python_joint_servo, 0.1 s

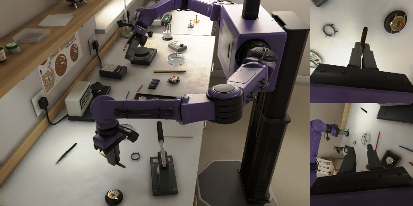R joints 96 52 88 110 103 38 24, 532 -15 1116, 30 81 -50, 40 -58 -71, 30. L joints 101 61 72 75 66 100 126, 564 447 969, 0 0 -100, 58 82 0, 10. Torso joints 776. Base. Camera 394 1117 1674, 3 -81 -58, -100 -1 -4
right.servo_j([1.680, 0.901, 1.532, 1.926, 1.796, 0.670, 0.420])
right.gripper.move(0.030)
left.servo_j([1.756, 1.072, 1.263, 1.302, 1.154, 1.752, 2.196])
left.gripper.move(0.010)
torso.move(0.776)
base.move(0.000, 0.000, 0.000)

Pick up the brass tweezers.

left.servo_j([1.781, 1.069, 1.255, 1.328, 1.152, 1.769, 2.105])
left.gripper.move(0.000)
